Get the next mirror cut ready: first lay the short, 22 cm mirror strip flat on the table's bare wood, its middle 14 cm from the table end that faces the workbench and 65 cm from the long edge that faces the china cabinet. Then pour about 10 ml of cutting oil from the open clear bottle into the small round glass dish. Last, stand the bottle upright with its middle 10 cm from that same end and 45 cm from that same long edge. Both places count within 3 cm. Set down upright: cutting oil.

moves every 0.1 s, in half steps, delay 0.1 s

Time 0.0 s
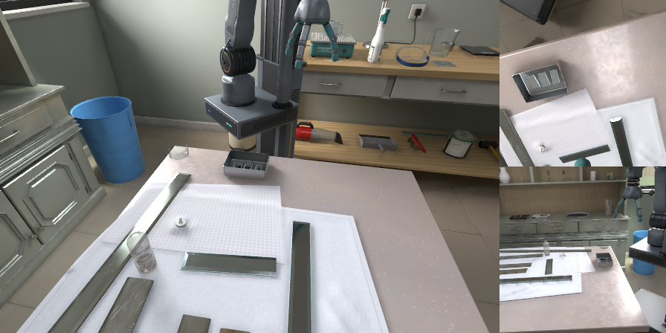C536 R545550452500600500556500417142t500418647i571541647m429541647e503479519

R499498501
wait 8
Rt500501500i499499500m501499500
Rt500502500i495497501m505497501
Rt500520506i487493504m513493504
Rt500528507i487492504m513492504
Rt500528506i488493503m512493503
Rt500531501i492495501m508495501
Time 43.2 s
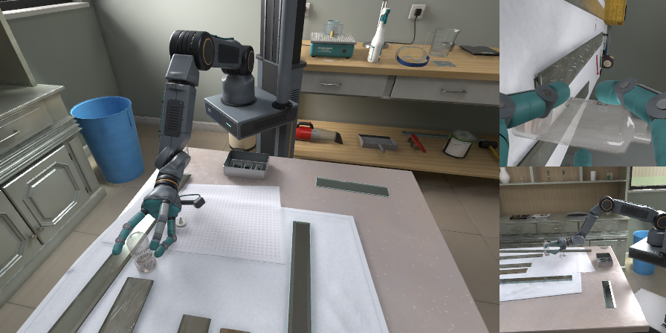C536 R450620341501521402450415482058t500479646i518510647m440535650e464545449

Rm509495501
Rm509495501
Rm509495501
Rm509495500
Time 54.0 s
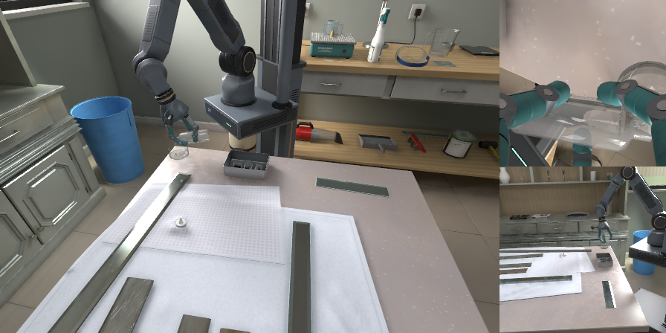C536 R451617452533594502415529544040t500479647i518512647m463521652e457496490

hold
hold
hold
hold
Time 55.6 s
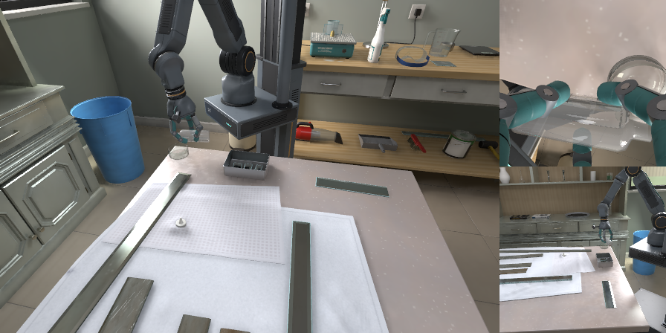C536 R452615452510599501411509544040t500479647i518512647m463521652e468490494

R501494501500500508500
hold
hold
hold
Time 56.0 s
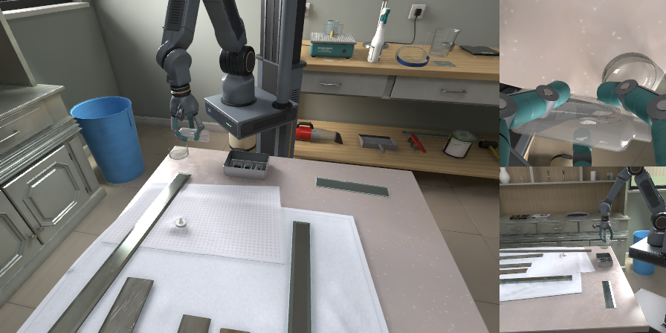C536 R452614452505600501410505544040t500479647i518512647m463521652e469489494

hold
hold
hold
hold
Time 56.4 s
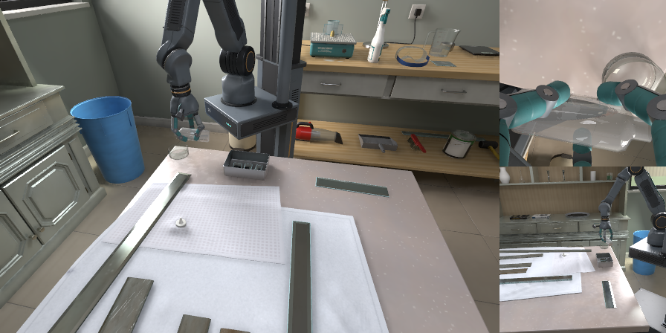C536 R452614452505600501410504544040t500479647i518512647m463521652e469489494

hold
hold
hold
hold
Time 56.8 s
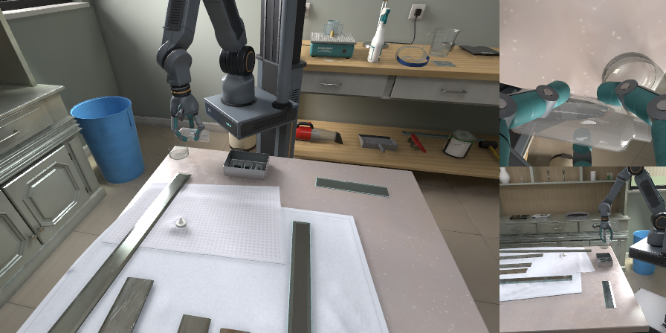C536 R452614452505600501410504544040t500479647i518512647m463521652e469489494

hold
R500494503498500510500
R501490501499500520500
R503484503499500531500
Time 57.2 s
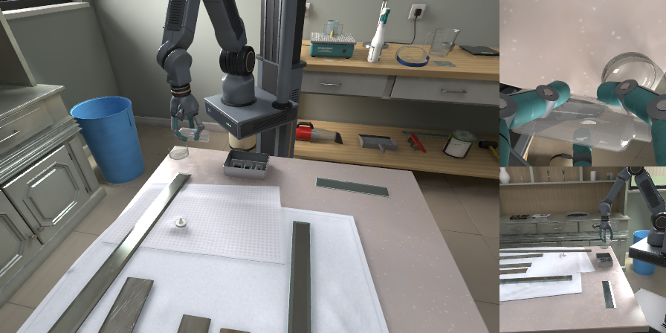C536 R452614452503600501410502544040t500479647i518512647m463521652e471488495

R504480502497500538500
R503478500497500544500
R503478497497500547500
R506474483498498548500
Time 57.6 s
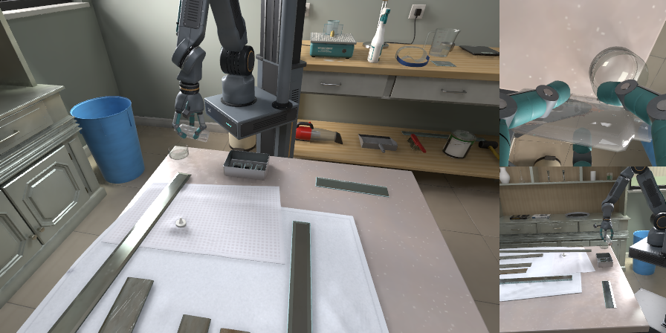C536 R452612452485599500411486544040t500479647i518512647m463521652e476486497

R512468466500494550500
R526460434503488550500
R541452409507484548500
R560448394505482547500
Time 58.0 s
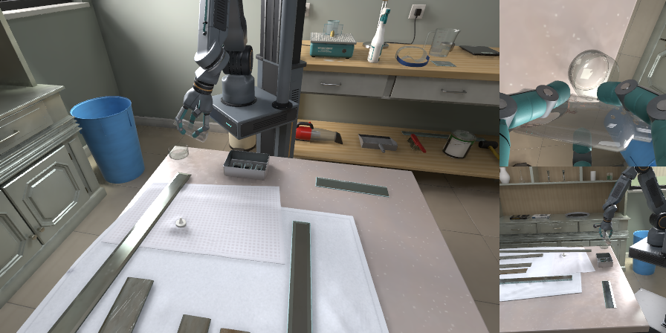C536 R453607447459591499417463541040t500479647i518512647m463521652e485486495

R576448394504484545500
R593450400501486545500
R604456409500488544500
R616464419499488542500
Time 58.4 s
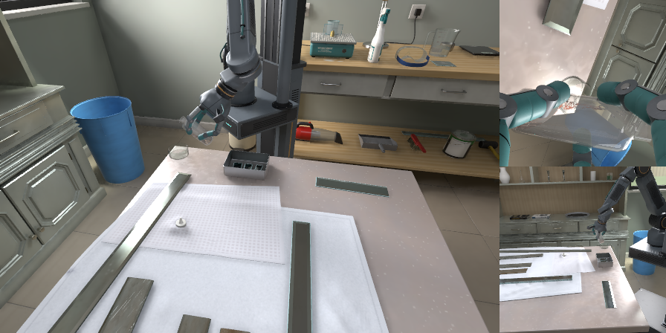C536 R464599430437578497426442532040t500479647i518512647m463521652e497492485

R624472431494490541500
R632482445493492539500
R639492458490492539500
R642502471489494538500
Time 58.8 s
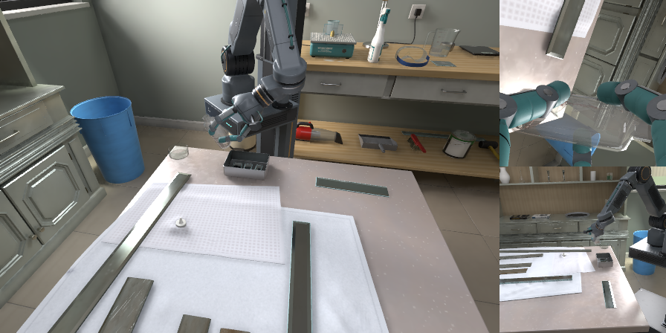C536 R483593418421561492439426530040t500479647i518512647m463521652e513501477

R645512485488494534500
R644522499486494532500
R641530510485494531500
R639536523483496529500
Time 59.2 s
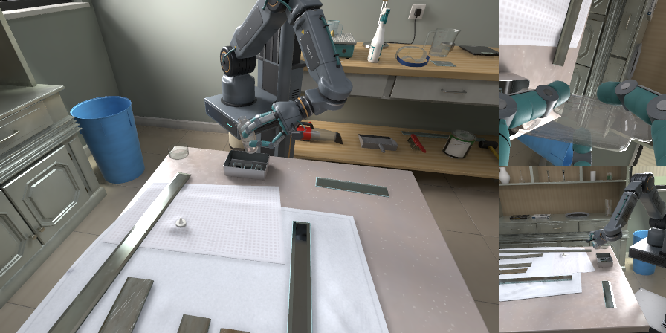C536 R506594414411544485454418533040t500479647i518512647m463521652e531513473

R633544531482496525500
R620556538482496522500
R602570539484496518500
R568582529490498512500
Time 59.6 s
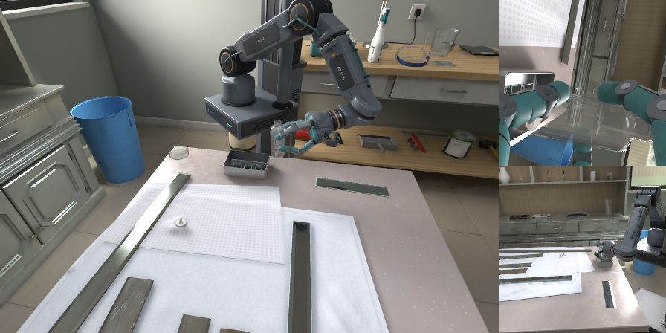C536 R529601418406528479466415540040t500479647i518512647m463521652e549528474

R538588517
R515578508
R503564503
R499540501
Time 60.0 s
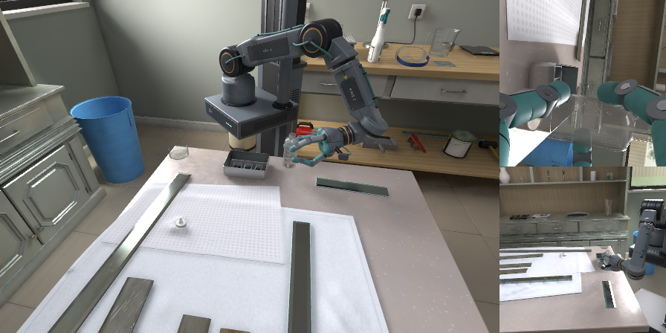C536 R538614422405522478470415544040t500479647i518512647m463521652e558543474

hold
hold
hold
hold
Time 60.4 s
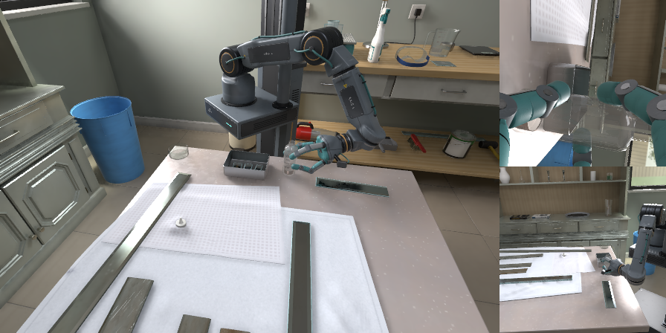C536 R538619422405522478470415544040t500479647i518512647m463521652e559547473

hold
R499498501
R499500501
R499504501
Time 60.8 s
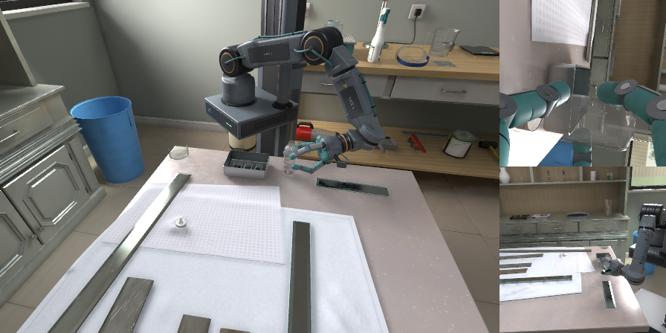C536 R538619422405522478470415544040t500479647i518512647m463521652e559547473

R499508501
R497510500
R497512500
R497512500
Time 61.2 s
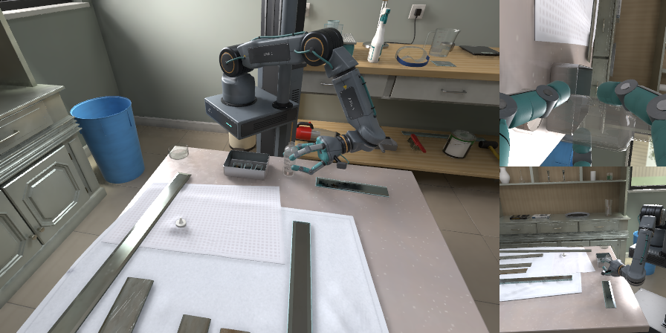C536 R538620422405522478470415544040t500479647i518512647m463521652e559548473

R499514501
R499498501
hold
R497492500
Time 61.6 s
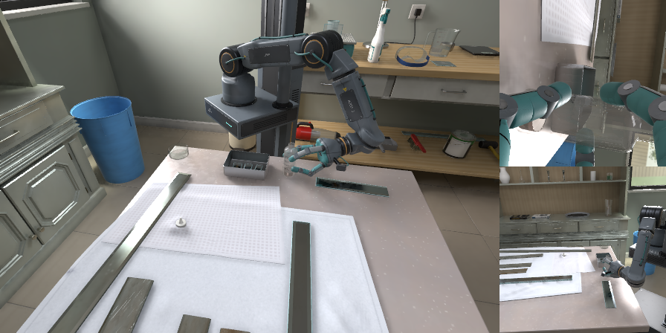C536 R538622422405522478470415544041t500480647i518514648m464523652e559549473

hold
hold
hold
Rt500500499i501496499m492505500
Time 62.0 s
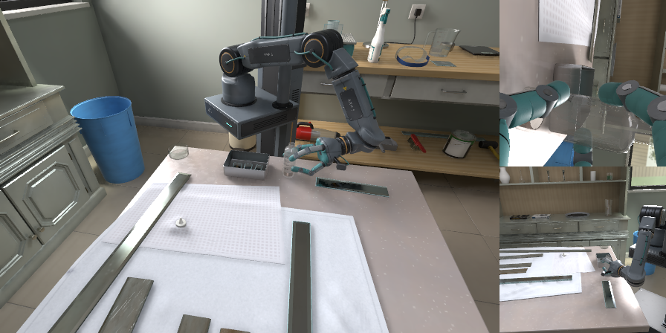C536 R538621422405522478470415544041t500479647i518514647m463521652e559548473

Ri501493498m491505500
Ri501493498m491505500
Ri500498500m491505500
Ri500502501m491505499
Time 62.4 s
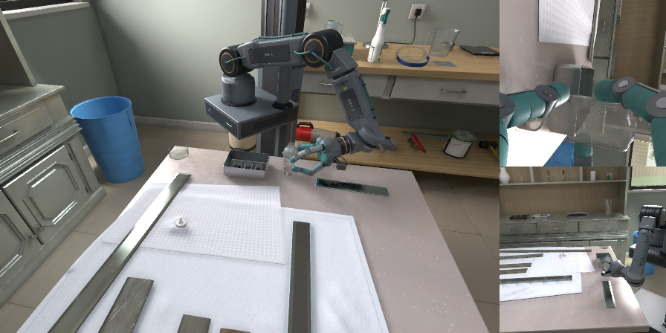C536 R538621422405522478470415544045t500479646i519507646m456526652e559548473

Ri499503501m491505499
Rm491505498
Ri500501500m491505498
Ri500501500m491505498
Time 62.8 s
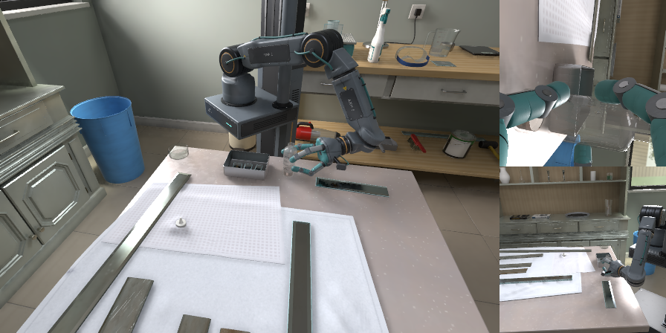C536 R538621422405522478470415544053t500479646i518510647m445532651e559548473

Rm491505497
Rm493504498
Rm494503498
Rm496502499
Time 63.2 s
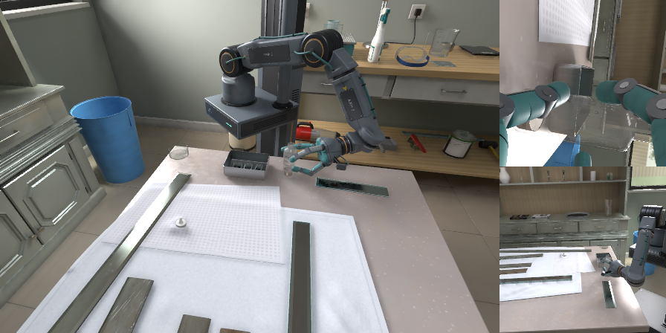C536 R538621422405522478470415544061t500479646i518510647m435537648e559548473

Rm497502499
Rm497502499
hold
R496498501
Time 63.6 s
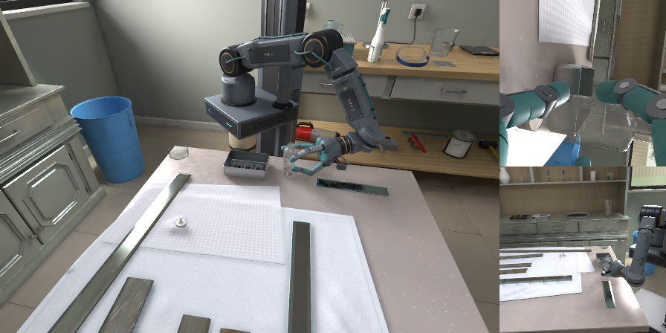C536 R538621422405522478470415544065t500479646i518510647m431540647e559548473

hold
hold
R497498500
hold
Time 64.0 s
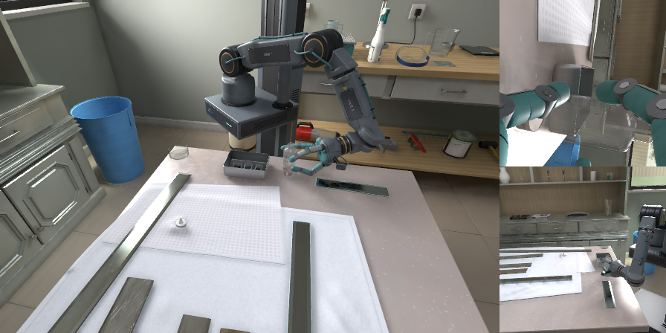C536 R538621422405522478470415544066t500479646i518510647m430541647e559548473

hold
R500494489
R502488479
R504468477
